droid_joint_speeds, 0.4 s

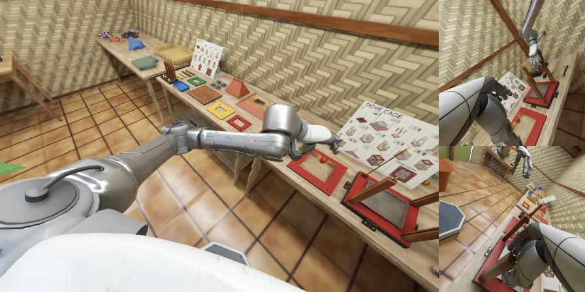R joints 76 99 -108 75 156 -61 -98, 454 -669 237, -1 -3 -100, 49 87 -3, 44, tips 14 21 134, 25 81 135, 7 82 135, -11 97 132. L joints 57 19 -61 119 33 -62 37, 515 -199 327, 14 -31 -94, -40 85 -34, 104, tips 9 10 133, 25 -112 135, 6 -113 135, -11 -113 131. Torso joints 820. Base. Camera 129 20 734, 61 20 -77, 31 -95 0

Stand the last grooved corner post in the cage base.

[0.15, 0.14, 0.10, 0.10, -0.18, -0.14, 0.22, 0.58, 0.000, 0.000, 0.000, 0.000, 0.000, 0.000, 0.000, 0.000, 0.000, 0.000, -0.008, 0.001, 0.00, 0.00, 0.00, 0.00, 0.00, 0.00, 0.00, 0.00, 0.000, 0.000, 0.000, 0.000, 0.000, 0.000, 0.000, 0.000, 0.000, 0.000, 0.000, 0.000, 0.000, 0.000, 0.000, 0.000]
